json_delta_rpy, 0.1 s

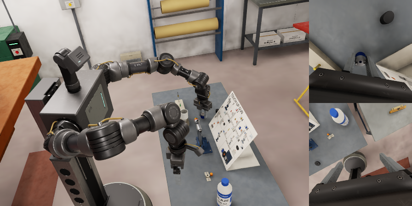R 553 -258 1075, 0 0 -100, 0 -100 0, 110. L 615 439 765, 0 0 -100, 84 -55 0, 31. Base. Camera 681 -961 1967, -21 77 -61, 98 17 -12

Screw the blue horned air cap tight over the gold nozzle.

{"left": {"position": {"x": -0.7, "y": -1.1, "z": 1.4}, "rotation": {"roll": -0.5, "pitch": -0.2, "yaw": -0.5}, "grip": 0.23}}
